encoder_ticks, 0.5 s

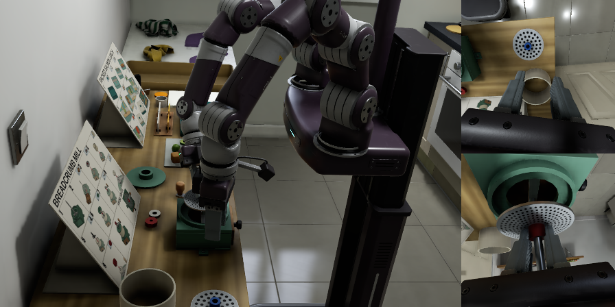R joints -29 45 27 87 78 40 -147, 376 148 133, -18 63 -76, -96 -26 1, 22. L joints 40 20 25 93 -1 42 -55, 367 446 251, -1 0 -100, 26 97 0, 40. Torso joints 832. Base. Camera 434 1261 869, -9 -87 -48, -100 7 7
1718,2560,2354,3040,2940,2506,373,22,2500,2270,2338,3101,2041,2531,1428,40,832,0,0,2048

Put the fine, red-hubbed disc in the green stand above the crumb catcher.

1719,2632,2382,2974,2981,2497,320,0,2500,2270,2338,3102,2041,2531,1428,40,832,0,0,2048
